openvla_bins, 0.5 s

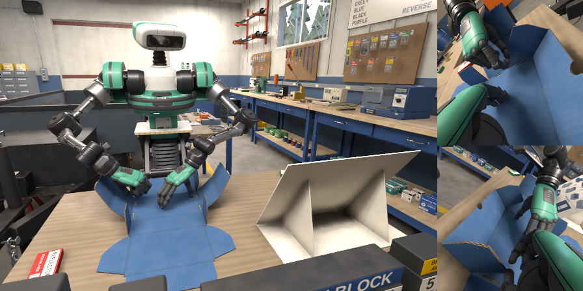R -284 181 850, 6 90 44, 98 -13 15, 2, tips 18 34 106, 19 58 107, 6 45 64, -10 43 56, -22 42 51. L -154 195 871, -2 96 27, 86 -12 50, 96, tips 16 11 123, 21 -106 124, 4 -107 125, -12 -107 122, -28 -103 103. Base. Camera 1252, 0 -96 -29

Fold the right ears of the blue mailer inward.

128 128 128 128 128 128 43 128 123 128 127 132 128 128 128 134 128 126 133 129 127 133 128 128 128 128 128 128 232 128 128 127 128 128 128 129 128 128 128 128 128 128 128 128 128 128 128
